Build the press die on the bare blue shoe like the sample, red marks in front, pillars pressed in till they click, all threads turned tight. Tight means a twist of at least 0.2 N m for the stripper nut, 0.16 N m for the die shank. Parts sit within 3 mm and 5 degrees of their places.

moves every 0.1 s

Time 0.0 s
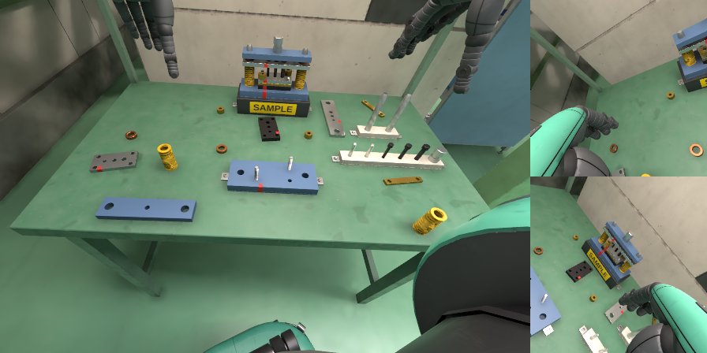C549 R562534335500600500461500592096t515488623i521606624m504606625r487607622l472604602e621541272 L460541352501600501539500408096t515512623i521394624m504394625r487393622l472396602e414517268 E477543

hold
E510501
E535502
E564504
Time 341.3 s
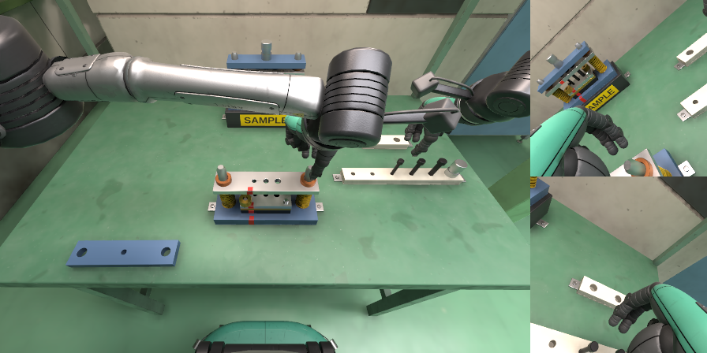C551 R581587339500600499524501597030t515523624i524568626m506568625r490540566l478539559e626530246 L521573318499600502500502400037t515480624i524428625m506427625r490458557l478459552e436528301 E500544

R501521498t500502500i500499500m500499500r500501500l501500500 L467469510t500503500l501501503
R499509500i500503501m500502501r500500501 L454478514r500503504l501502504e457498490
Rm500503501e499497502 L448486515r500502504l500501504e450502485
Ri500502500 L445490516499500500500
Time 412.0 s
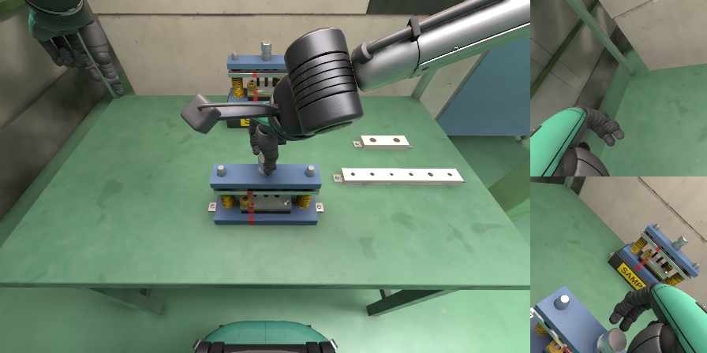C551 R500574317497600501466499594034t515523625i524572625m506571625r490541561l479540555e588493279 L429551347500600500570500429062t515492624i523415625m506414626r490460566l479461560e390501265 E500544

R502500501500456500500r500499505l500499504e531517490
R501500502500461500500r500499503l500500504
R501500502500463500500r500500502e518524501
R501500501500464500500r500500501e519543509
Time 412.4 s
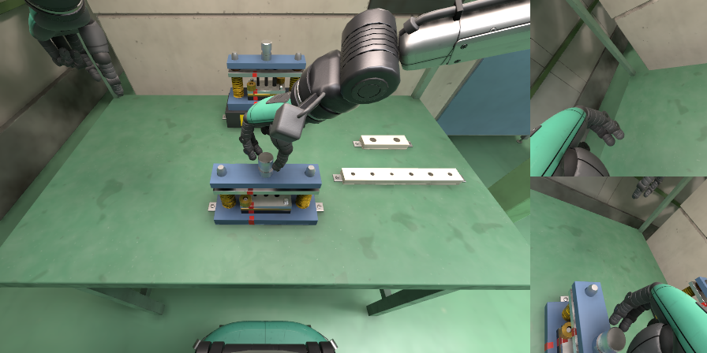C551 R500573317498600499418499557033t515523625i524571626m506571625r490540565l478539559e599500277 L429551347500600500570500429062t515492624i523415625m506414626r490460566l479461560e390501265 E500544

R502501501500462500500e515555514
R503502501500461500500e506559516
R502502501500456500500e493552519
R501501501500449499500
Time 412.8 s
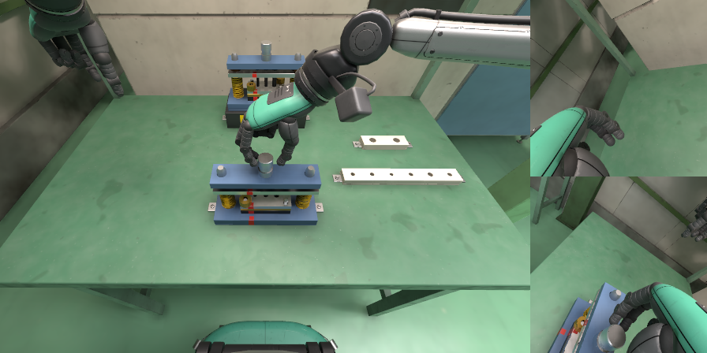C551 R500574317499600497400499502033t515523625i524571626m506571625r490540566l478539559e601523284 L429551347500600500570500429062t515492624i523415625m506414626r490460566l479461560e389501265 E500544

R499501500500444499500
R498500499500442500500
R499500499500442500500
R499500499501442500500e448497522
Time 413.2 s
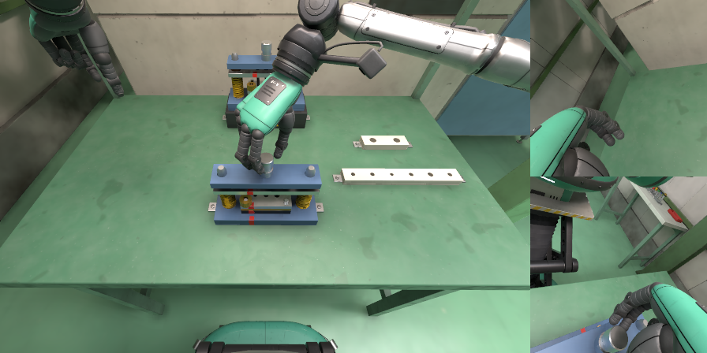C551 R500574317500600497432498427033t515523625i524571626m506571625r490540566l478539559e585531295 L429551347500600500570500429062t515492624i523415625m506414626r490460566l479461560e390501265 E500544

R499500500501442499500
R499500500501442499500e449490512
R499500499501442499500e454477506
R499499500502442499500e457464501
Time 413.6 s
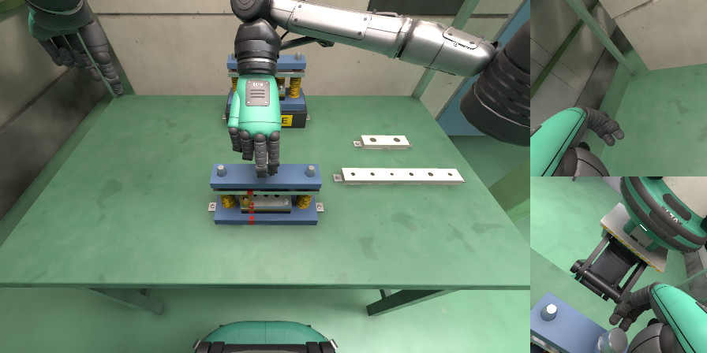C551 R500574317501600498511498401033t515523625i524571626m506571625r490540566l478539559e564526300 L429551347500600500570500429062t515492624i523415625m506414626r490460566l479461560e390501265 E500544

R500498500502455498500e469471498
R501499500502478498500
R501500500501494499500
hold
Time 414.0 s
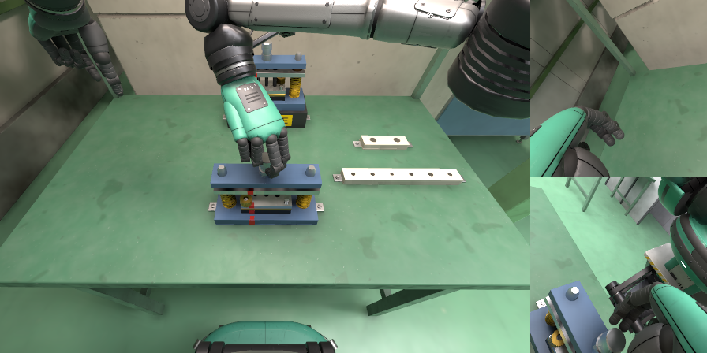C551 R500573317503600500549499413033t515523625i524571626m506571625r490540566l478539559e556519300 L429551347500600500570500429062t515492624i523415625m506414626r490460566l479461560e390501265 E500544

hold
hold
R500499500500501500500t500503500i500496500m500497500
R500499500500503500500t500506500i500494500m500495500
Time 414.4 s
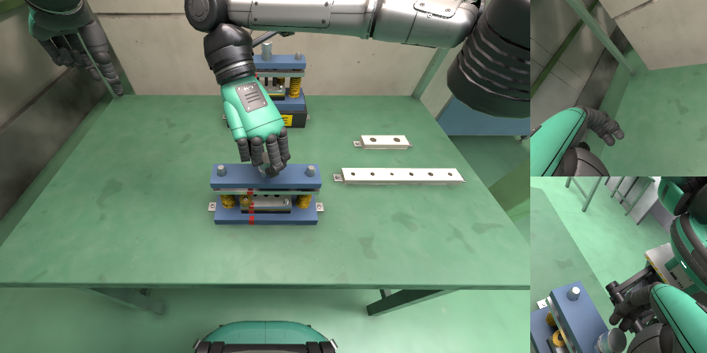C551 R500573317503600500549499413031t515524625i524570626m506570625r490540566l478539559e556519300 L429551347500600500570500429062t515492624i523415625m506414626r490460566l479461560e390501265 E500544

R500500500500505500500i500494500m500495500
R500500500500511500500t500501500i500493500m500495500
R501500500500529500500i500493500m500495500e517500499
R501500500501547501500t500505499i499497499m500498499
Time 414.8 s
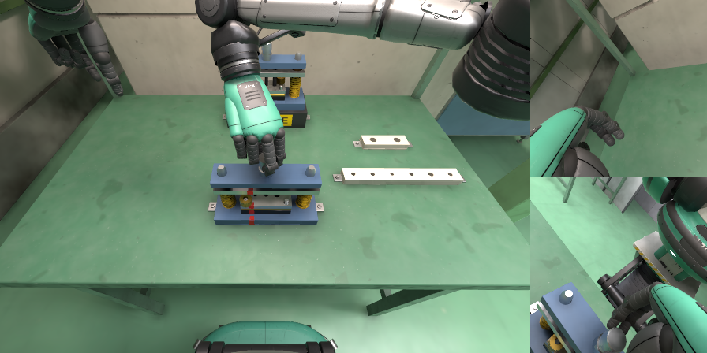C551 R500573317503600500536499407024t515526625i524564626m507565626r490540566l478539559e559519300 L429551347500600500570500429062t515492624i523415625m506414626r490460566l479461560e390501265 E500544

R501500501500556501500t501514497i499495498m499495498r500500498l501500498e541500495
R500500501500558501500t502521494i498492497m499491496r500500497
R500500501500559501500t503522492i498490496m499489495r500500497l501500497e552496485
R500499501500559501500t503521493i498488496m500487495r500500497e552492480
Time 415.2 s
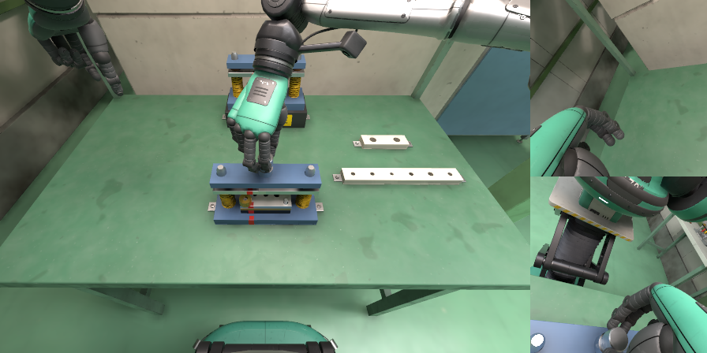C551 R500574317502600499448500415019t515530624i524563626m506566625r490540563l479539557e578519296 L429551347500600500570500429062t515492624i523415625m506414626r490460566l479461560e390501265 E500544

R500499501500559501500r500500497l500500498e550488475
R500499501500558501500r500500497l500500498e543482472 Le500500500
R500499501501556502500r500500497l500500498
R500498501501554501500e522468472
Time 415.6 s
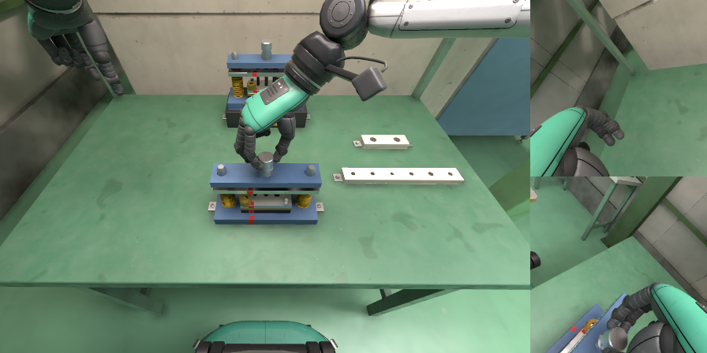C551 R500574317500600498402500482019t516530624i525563626m506565625r490540560l479540555e596512285 L429551347500600500570500429062t515492624i523415625m506414626r490460566l479461560e390501265 E500544

R500498501501547502500r500501497l500501498e508459474
R499498501501540502500
R498498500500536501500e476443477
R498498500500532500500t501521493r499501499l500501498
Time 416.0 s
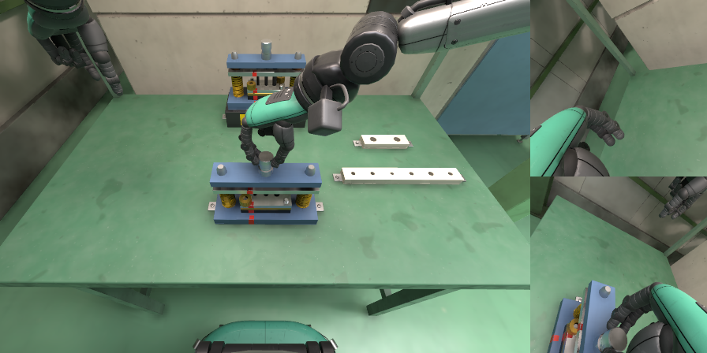C551 R500574317498600498410499544019t516529624i525562625m506565625r490541557l479541553e593492275 L429551347500600500570500429062t515492624i523415625m506414626r490460566l479461560e389501265 E500544

R498497500500526500500
R498497500500523501500
R499498500500522501500r500501499e446460472
R499498499500521500500e468479483
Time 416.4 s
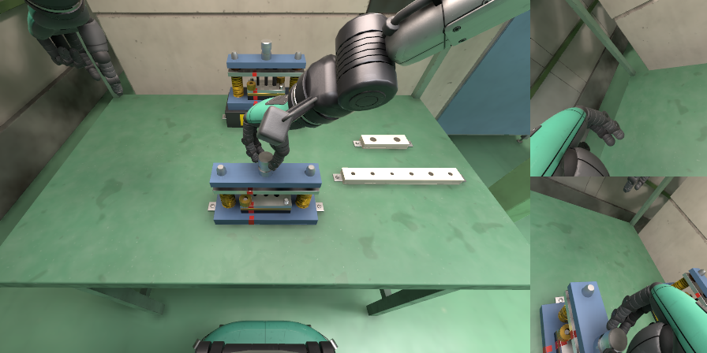C551 R500574317497600499431499573019t515529624i524562625m506565626r490542556l478541551e572471264 L429551347500600500570500429062t515492624i523415625m506414626r490460566l479461560e390501265 E500544

R499498499500525500500e497499501
R499498500500536501500e512514517
R500498500500548502500e509522529
R500498500500555501500e497528538
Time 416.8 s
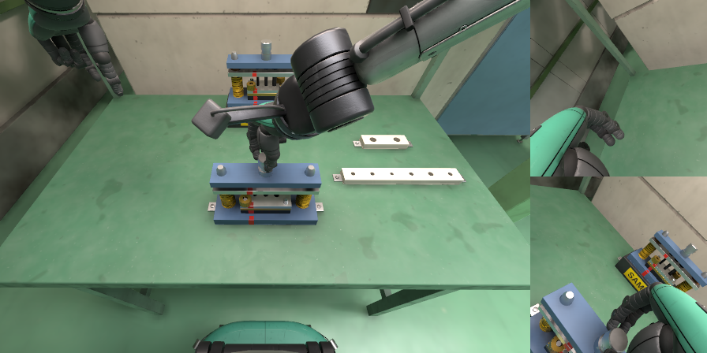C551 R500574317497600501475499597019t514529624i524562625m506565626r490542556l478541551e572475269 L429551347500600500570500429062t515492624i523415625m506414626r490460566l479461560e389501265 E500544

R500498500500557500500e479525536
R500498500499558501500e470526534
R500498499499559501500e467528531
R500498499499558500500
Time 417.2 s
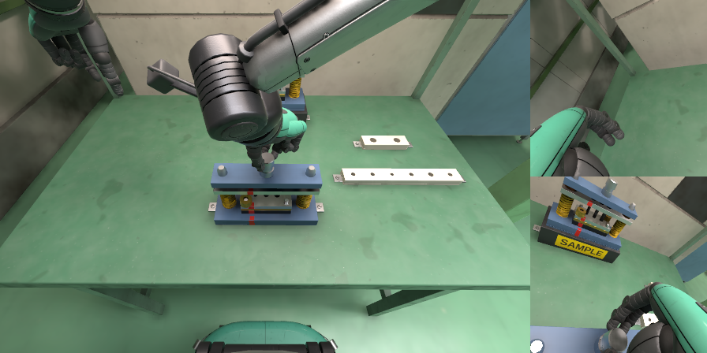C551 R500574317498600503557498582019t514529624i524562625m506565626r490542556l478541551e562486284 L429551347500600500570500429062t515492624i523415625m506414626r490460566l479461560e390501265 E500544

R500499498499555500500
R499498497499537500500t504522493r500501500
hold
hold
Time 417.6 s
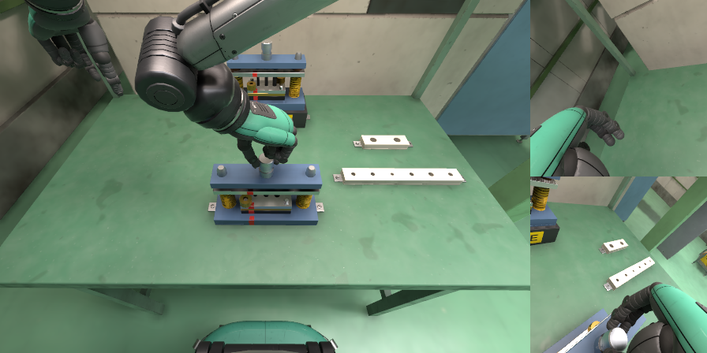C552 R500574317500600503591498541019t515529624i525562626m506565626r490543556l478541551e552491287 L429551347500600500570500429062t515492624i523415625m506414626r490460566l479461560e390501264 E500544

hold
R500498498500494500500t502517495i498491497m499490496
R500498499500485500500t501507498i499496499m500496498
R500498499500468500500t499500500i500501500m500501500e521490493
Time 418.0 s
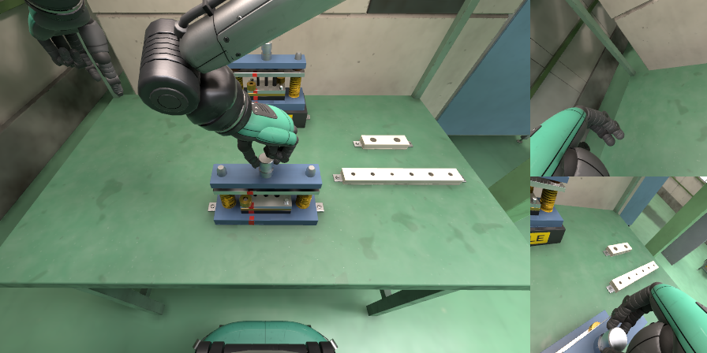C552 R500574317500600503587498550020t516529624i525563626m506565626r490543556l478541551e553490287 L429551347500600500570500429062t515492624i523415625m506414626r490460566l479461560e390501264 E500544

R500498499500451500500t499499500
R500498499500443500500t499498500i500501500m500502500e546493490
R501499499500442500500t499498500i500502500m500502500
R501499499501442500500t499495500i500506500m500505500r500499501l500500501e558506487
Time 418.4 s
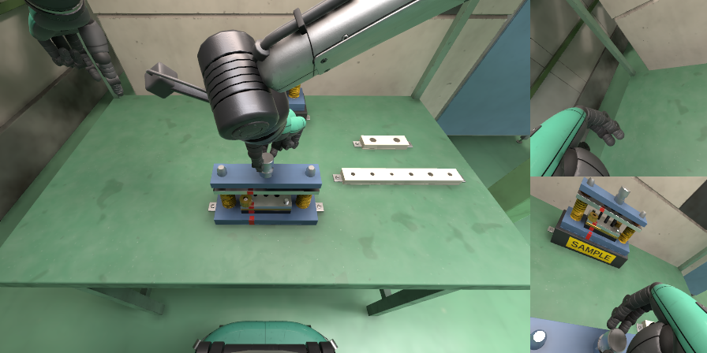C551 R500574317498600502537499593024t516527625i525564626m506568626r490543556l478541551e571488284 L429551347500600500570500429062t515492624i523415625m506414626r490460566l479461560e390501265 E500544

R501500499501442500500i499506500m500503500r500498503l500499503
R502500500500446499500t500498500r500499503l501497504e552517486
R502501500500450499500r500499506l501498505
R501500500500454500500r500499505
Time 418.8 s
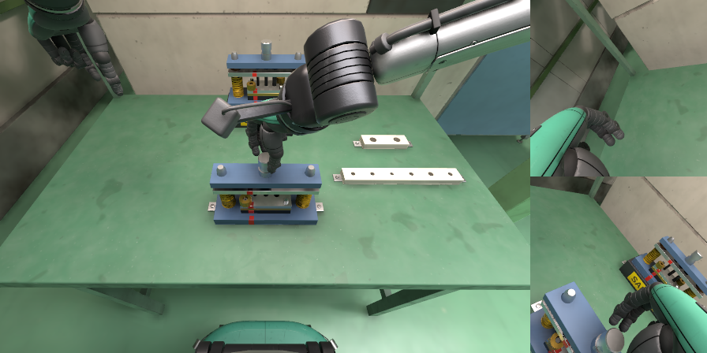C551 R500573317499600500450499587033t515523625i524570626m506571626r490541560l479539555e592494278 L429551347500600500570500429062t515492624i523415625m506414626r490460566l479461560e389501265 E500544

R501500500500459501500r500500504l501499503e523517494
R501500501500463501500r500500502l500500502e518523500
R500501501500464500500r500500502e519542509
R501501501500462500500l500500501e514556515
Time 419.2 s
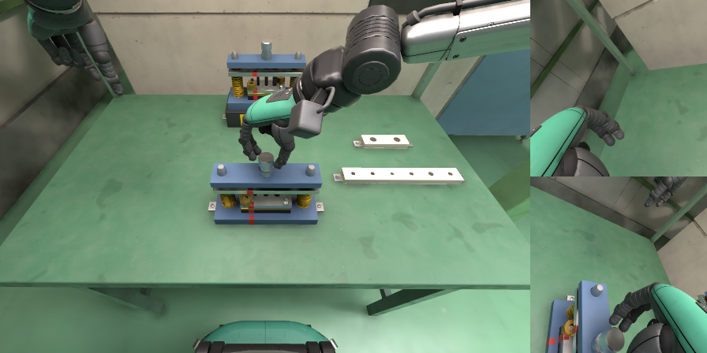C551 R500573317498600499411499546033t515523625i524570626m506571626r490541565l479539558e600506279 L429551347500600500570500429062t515492624i523415625m506414626r490460566l479461560e390501265 E500544

R502501501500460500500l500500501e506558516
R502502501500456500500r500499501e493552519
R501501500500449499500
R500501500500444499500
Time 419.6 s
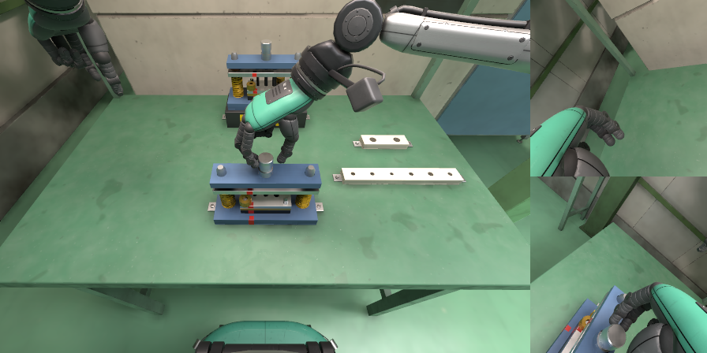C551 R500574317500600498402500482033t515523625i524571626m506571626r490540566l478539559e598526287 L429551347500600500570500429062t515492624i523415625m506414626r490460566l479461560e389501265 E500544

R499500500500442500500
R498500500500442500500e451507525
R498500499500442500500e447496522
R499500499501442499500
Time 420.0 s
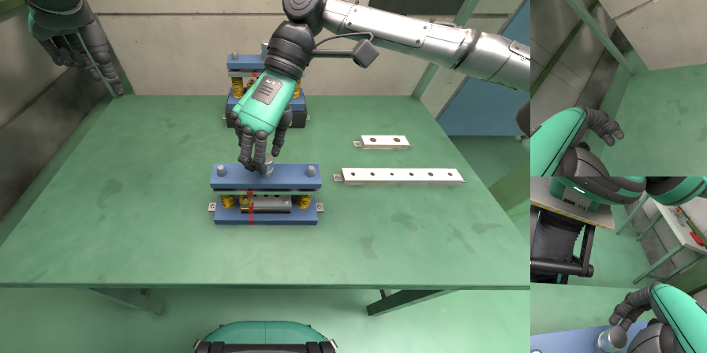C551 R500573317500600498449498414033t515523625i524571626m506571626r490540566l478539559e579530297 L429551347500600500570500429062t515492624i523415625m506414626r490460566l479461560e390501265 E500544

R499500500501442498500e448492512
R498500500501442498500e450478507
R499499500502442499500e457464501
R500499500502454499500e470470498
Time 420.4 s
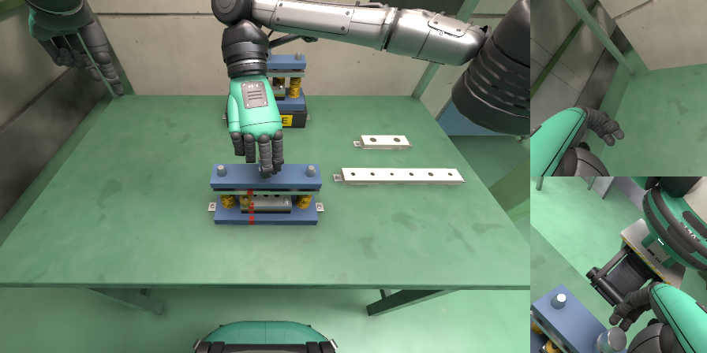C551 R500574317501600499521498402033t515523625i524571626m506571626r490540566l478539559e559522300 L429551347500600500570500429062t515492624i523415625m506414626r490460566l479461560e390501265 E500544

R501498500501477498500
R501500500
hold
hold
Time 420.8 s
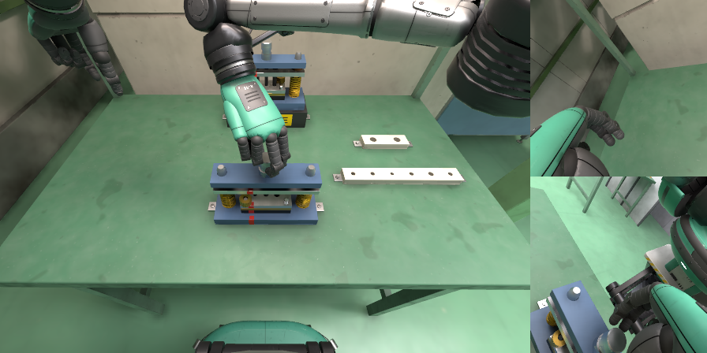C552 R500573317503600500550498413033t515523625i524571626m506571626r490540566l478539559e556519299 L429551347500600500570500429062t515492624i523415625m506414626r490460566l479461560e390501265 E500544

hold
R500499500501501500500t500504500i500495500m500496500
R500499500501502500500t500506500i500493500m500494500
R500500500500505500500i500493500m500494500
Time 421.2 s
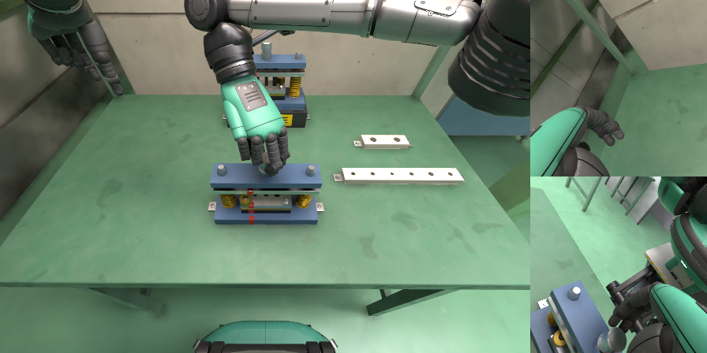C551 R500573317503600501549499413026t515526625i524567626m506568626r490540566l478539559e556519300 L429551347500600500570500429062t515492624i523415625m506414626r490460566l479461560e390501265 E500544

R500500500500511500500t500505499i500493499m500493499
R501500500500529501500t500502499i500497499m500498499e516501500
R501500500500548501500t501510497i499495498m500494497r500501499l501501499
R502500500500557501500t502518495i498492497m500491496r500500497l501501498e542500495
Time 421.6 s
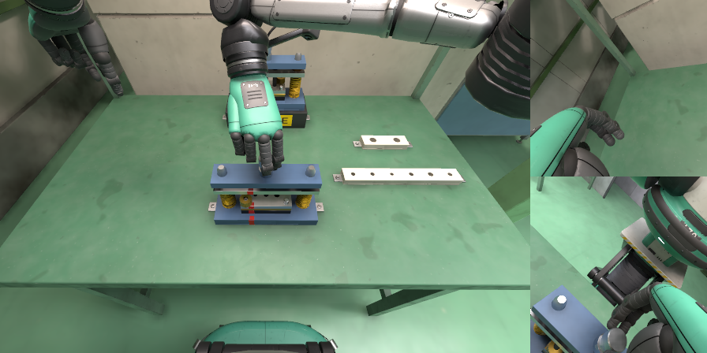C551 R500574317503600500510500400022t515528624i524563626m506566626r490540566l479539559e563520299 L429551347500600500570500429062t515492624i523415625m506414626r490460566l479461560e390501265 E500544

R501500500499558501500t503522493i498489497m500488495l501501497
R501499500500558501500r500500497e552496485
R501499500500558502500m499488495r500500497l500500498e552491480
R501499500500559502500r500500497l500500498
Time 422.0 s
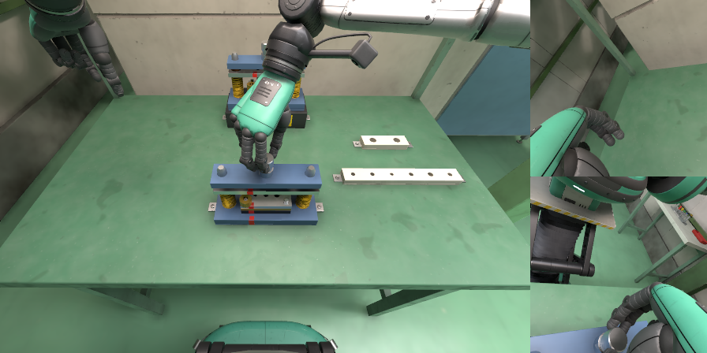C551 R500574317501600498432499427020t514529624i524562626m507566626r490540562l479540556e583518294 L429551347500600500570500429062t515492624i523415625m506414626r490460566l479461560e390501265 E500544

R501499500500559501500r500500497l500500498e545484472 Le500500500
R501499500500556501500e534476471
R500499500500553502500t504519494i498489496r500501497l500501498
R500498500501547502500e509460474
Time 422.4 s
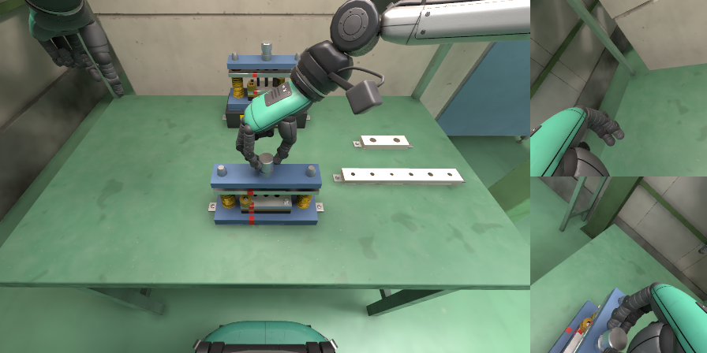C551 R500574317499600498400499501019t515530624i525563626m506565626r490540559l479540553e598509282 L429551347500600500570500429062t515492624i523415625m506414626r490460566l479461560e390501265 E500544

R499498500501540502500
R498498499500535501500i497489496r499501498l500501498e477444478
R498498499500531501500
R498498499500525500500
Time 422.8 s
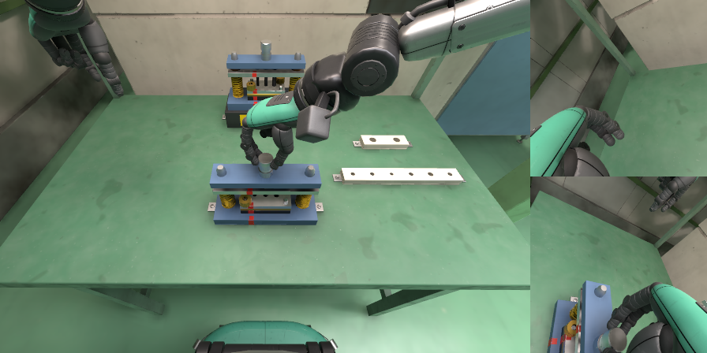C551 R500574316497600499415498552019t516529624i524562625m506565625r490541556l478541551e590486272 L429551347500600500570500429062t515492624i523415625m506414626r490460566l479461560e389501265 E500544

R498498499500521500500r500502499e445449472
R498498499500520500500e449460473
R499498499500519500500e469479483
R499498499500519501500e495498498
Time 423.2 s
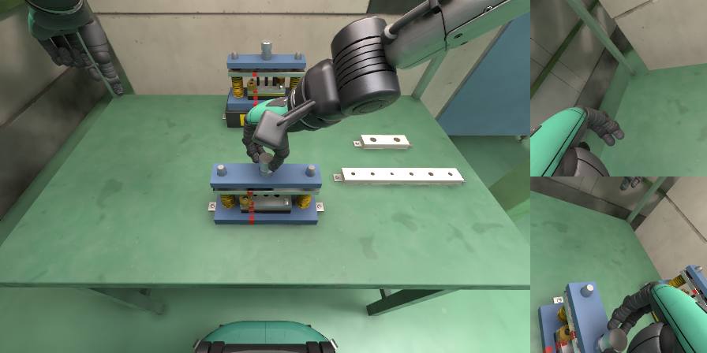C551 R501574316497600500434498575019t515529624i524562625m505565625r490543556l478542551e572471263 L429551347500600500570500429062t515492624i523415625m506414626r490460566l479461560e390501265 E500544

R499498499500526501500e512511512
R498498500500540501500e513520525
R498498500500550501500e503526535
R498498500500556501500e485524536
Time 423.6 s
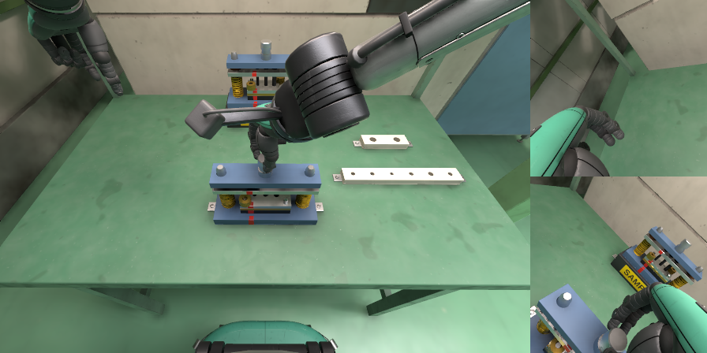C551 R500574317497600502481498598019t515529624i524562625m505565625r490543556l478542551e574478272 L429551347500600500570500429062t515492624i523415625m506414626r490460566l479461560e389501265 E500544

R498498500499558501500e467518530
R499498499499559501500e464523530
R499498499499559500500
R499498499498559500500
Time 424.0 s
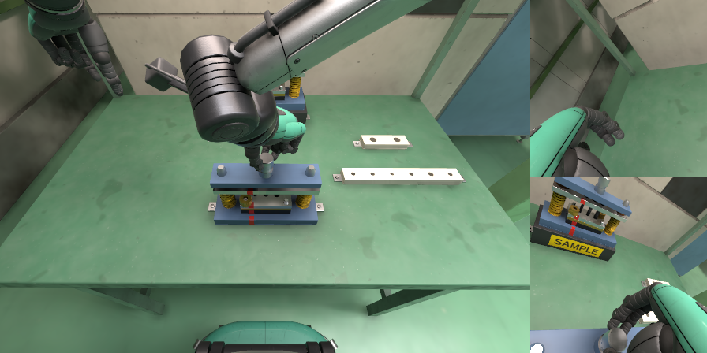C551 R500574317498600504561498579019t515529624i524562625m505565625r490543556l478542551e560486284 L429551347500600500570500429062t515492624i523415625m506414626r490460566l479461560e390501265 E500544

R499498498499551500500
R499498498499530500500
hold
R499498498499502500500
